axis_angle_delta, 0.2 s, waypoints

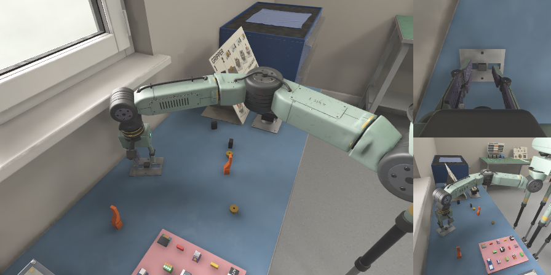R 887 116 46, 9 -15 -98, -84 -55 0, 42. Base. Camera 405 480 627, 41 -63 -66, -85 -53 -2

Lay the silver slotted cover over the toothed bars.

position: 0.0 0.0 -1.4; rotation: -0.02 -0.05 1.00 0.4; gripper: 3.1
base: 0.0 0.0 0.0
